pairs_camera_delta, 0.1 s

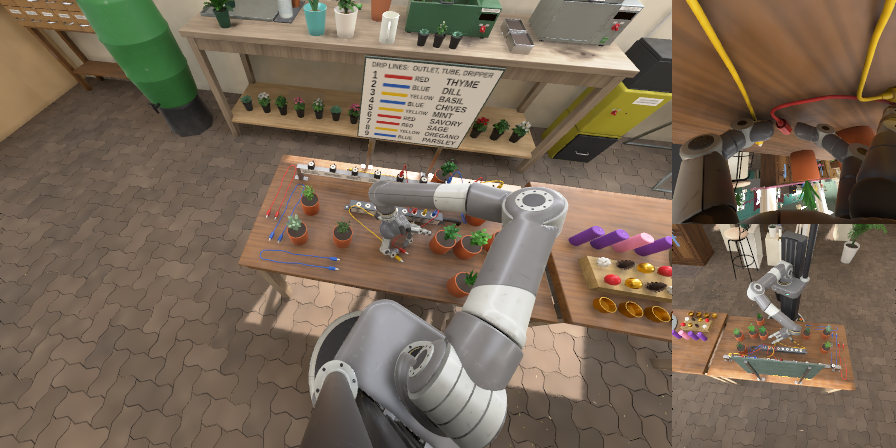R 266 103 914, 39 75 54, 81 -55 17, 24, tips 0 -25 158, 30 125 157, 0 23 160, -30 125 157. Base. Head 35 61. Camera 858, 0 -49 -87

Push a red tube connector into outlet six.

position x=+0 y=+1 z=+2 rotation rx=+0.2 ry=+0.0 rz=+0.0 grip=+1 thumb thumb_x=+0 thumb_y=+0 thumb_z=+1 index index_x=+0 index_y=+0 index_z=+0 middle middle_x=+0 middle_y=+1 middle_z=+1 ring ring_x=+0 ring_y=+0 ring_z=+0 | base forward=+0 left=+0 turn_left=+0.0
